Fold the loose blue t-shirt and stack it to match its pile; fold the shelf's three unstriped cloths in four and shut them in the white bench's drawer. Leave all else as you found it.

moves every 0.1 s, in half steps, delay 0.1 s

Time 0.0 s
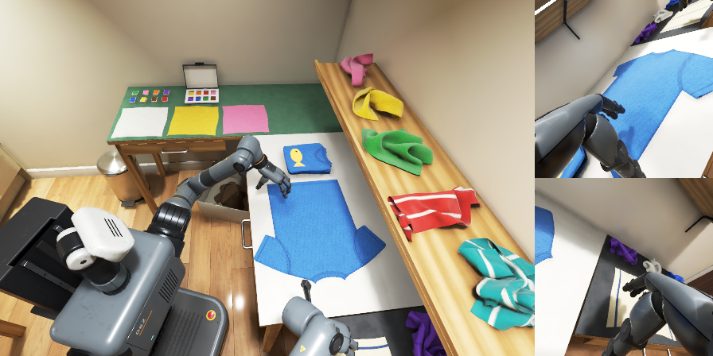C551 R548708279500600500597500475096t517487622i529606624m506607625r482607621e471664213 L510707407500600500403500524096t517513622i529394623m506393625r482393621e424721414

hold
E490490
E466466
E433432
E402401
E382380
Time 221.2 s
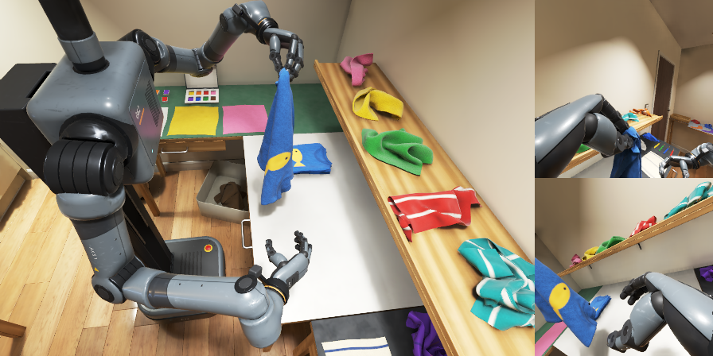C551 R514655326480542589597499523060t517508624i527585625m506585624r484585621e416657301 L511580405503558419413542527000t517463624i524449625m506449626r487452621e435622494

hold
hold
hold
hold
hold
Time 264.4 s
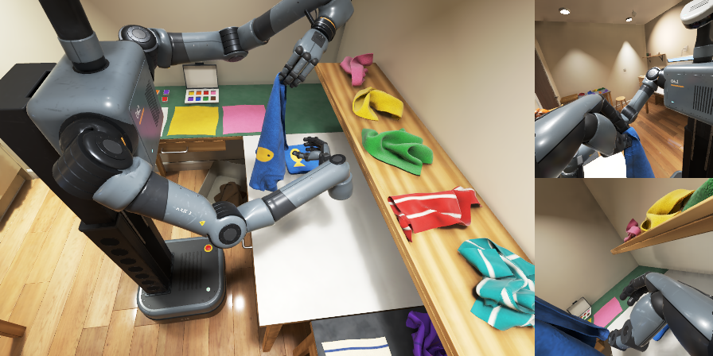C551 R533654414424531558561500580055t517511624i527583625m506583625r484583621e476636327 L511586410447583484512526596000t516461624i524449625m506450626r487452621e471594472

R488504496502500502500t500507500i499494500m500495500r501493500
R485506494501500504500i499490500r501490500
R482504496501500504500i500495500m500495500r500495500
R480504495504500502500t500504500i500495500m500494500r500496500
R482504496504500502500t500499500i500498500m500499500r500498500
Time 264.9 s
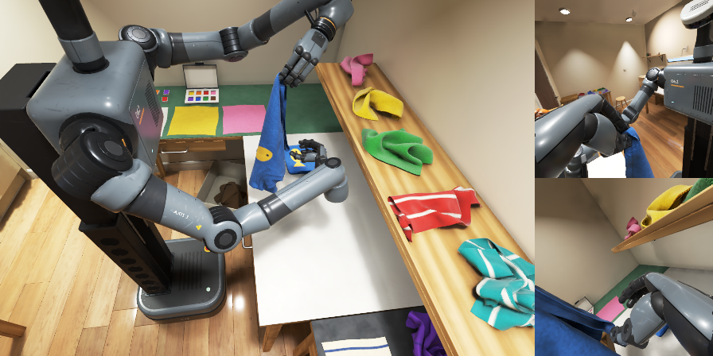C551 R529655413424528558561500580041t517518624i526575625m506576625r485576621e472639324 L511586410447583484512526596000t516461624i524449625m506450626r487452621e471594472

R482502498501500504500t501509499i499493499m500497499
R482500502502500502500t500501500i500499500m500498500
R481500508t500507499i500496499m500496499
R480500514t499498500i500503500m500499500
R480500518i500502500
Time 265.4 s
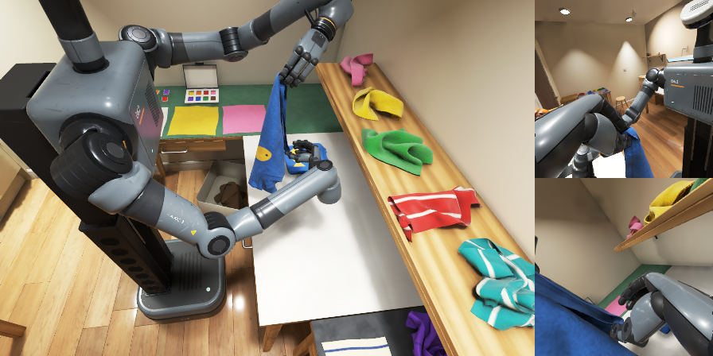C551 R524655414423526559561500579031t517523623i526570624m506572624r485574621e468643323 L511586410447583484512526596000t516461624i524449625m506450626r487452621e471594472

R482500518
R484498516
R484496514
R486494512
R489492511e497502494
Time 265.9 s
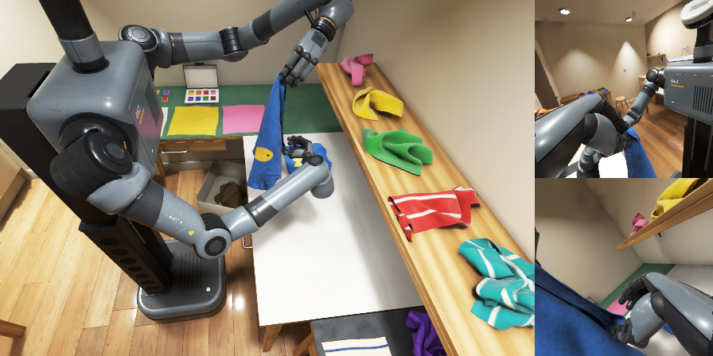C551 R519655419423526559561500579035t517521623i526573625m506573624r485573621e466645323 L511586410447583484512526596000t516461624i524449625m506450626r487452621e471594472

R489492509e499500492
R491492505
R496494503
hold
hold
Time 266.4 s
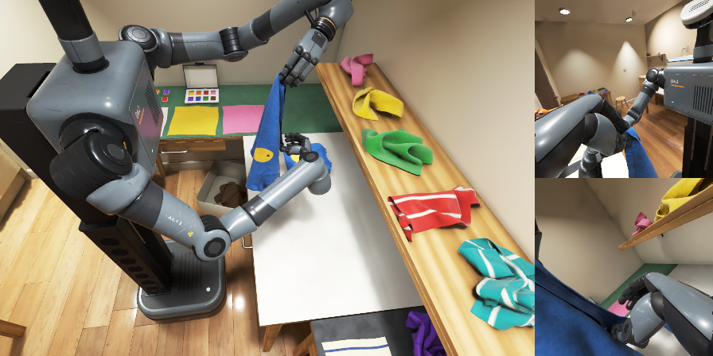C551 R518653420423526559561500579035t517521623i526573625m506573624r485573621e466645322 L511586410447583484512526596000t516461624i524449625m506450626r487452621e471594472

hold
hold
hold
hold
hold
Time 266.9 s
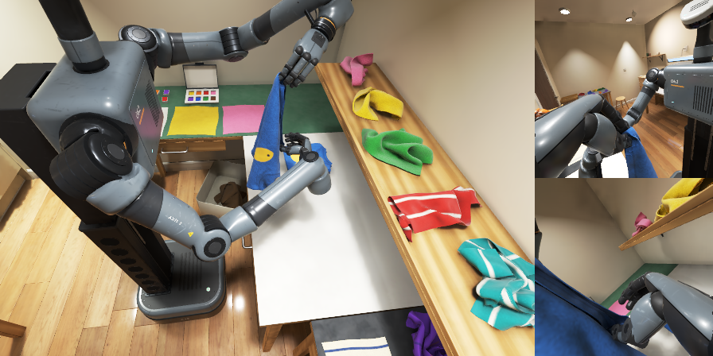C551 R518653420423526559561500579035t517521623i526573625m506573624r485573621e466645322 L511586410447583484512526596000t516461624i524449625m506450626r487452621e471594472

hold
hold
hold
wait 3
R500500502500494500500
R498500504500486500500
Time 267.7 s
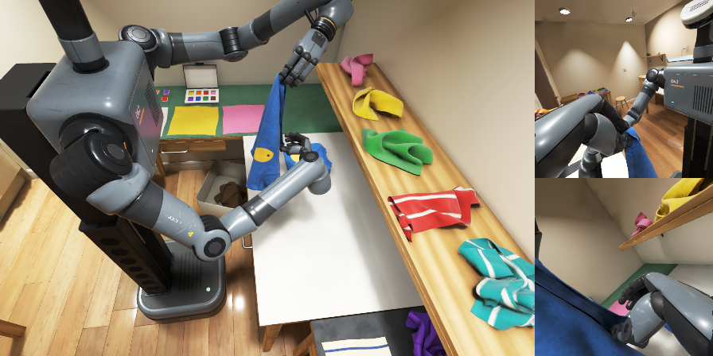C551 R518653420422526557559500581035t517521623i526573625m506573624r485573621e467644323 L511586410447583484512526596000t516461624i524449625m506450626r487452621e471594472

R497500506500478500500
R497500508500474500500
R497500508500474500500e540460531
R495500507500474500500e547454530
R495500505500474500500
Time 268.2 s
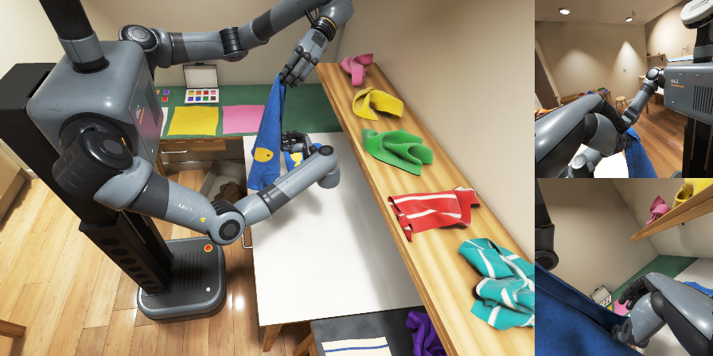C551 R516653421411525538539500592036t517520623i526573625m506573624r485573621e477635331 L511586410447583484512526596000t516461624i524449625m506450626r487452621e471594472

R497498506500474500500
R497498506500478500500
R497500506498482498500
R498500502498490498500
R498498500
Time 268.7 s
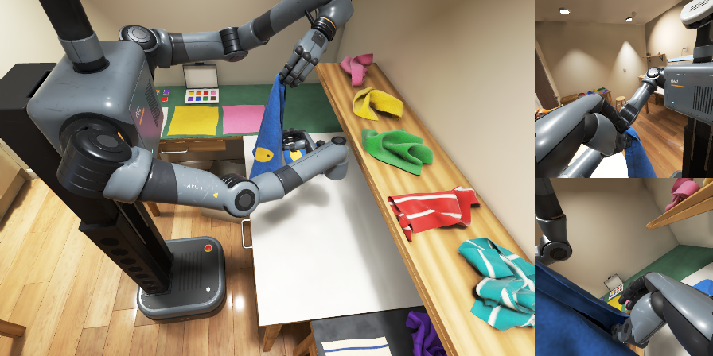C551 R516653422406526521522500598036t517520623i526573625m506573624r485573621e483625342 L511586410447583484512526596000t516461624i524449625m506450626r487452621e471594472

hold
hold
hold
hold
R500500500t500505500i500495500m500495500r500495500
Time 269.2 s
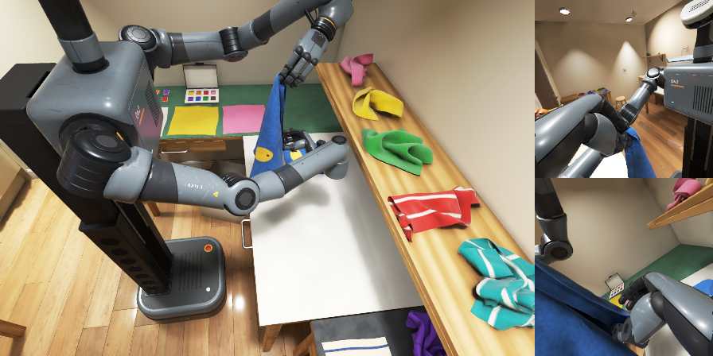C551 R515653422406526521522500598036t517520623i526573625m506573624r485573621e483625342 L511586410447583484512526596000t516461624i524449625m506450626r487452621e471594472

R499500496
R499500494r500495500
R499500494t500504500i500495500m500495500r500495500
R499500496i500495500r500495500
R497500496t500503500m500495500r500495500
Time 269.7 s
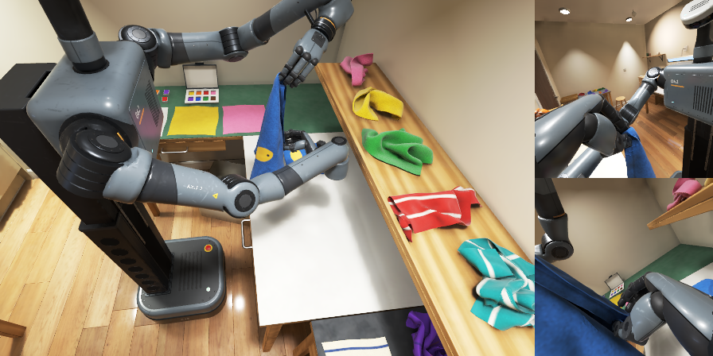C551 R515653421406526521522500598022t517527623i525565625m506566624r486566621e482626340 L511586410447583484512526596000t516461624i524449625m506450626r487452621e471594472

R497498496t500503500i500495500m500495500r500495500
R499498496t500504500i500495500m500495500r500495500
R499500494t500504500i500495500m500495500r500495500
R499500494t500504500i500495500m500495500r500495500
R499500496t500504500i500495500m500495500r500495500
